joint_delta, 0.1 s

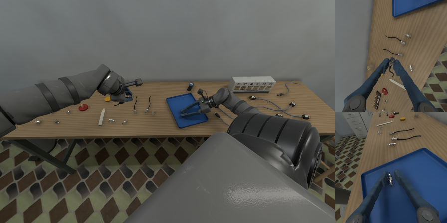R joints -29 48 26 94 -93 75 -99, 404 -476 23, 56 61 -57, 74 -67 0, 20. L joints 93 -5 -101 77 -127 61 128, 583 -244 187, 41 -42 -81, -65 49 -58, 13. Camera 78 -52 644, 49 -44 -75, -67 -74 0

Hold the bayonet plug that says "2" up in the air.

L500500500500500500500487
